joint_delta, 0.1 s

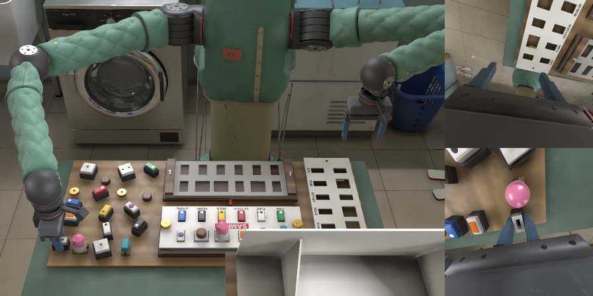R joints 101 51 -102 76 -82 87 -71, 914 -461 37, 0 1 -100, 100 10 0, 23. L joints 138 65 -123 124 112 -90 57, 592 342 181, 0 0 -100, 7 -100 0, 90. Torso joints 516. Base. Camera 1801 -2 1232, -73 -3 -68, -6 100 2

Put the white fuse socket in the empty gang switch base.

R522498496502511516508491 B500500500
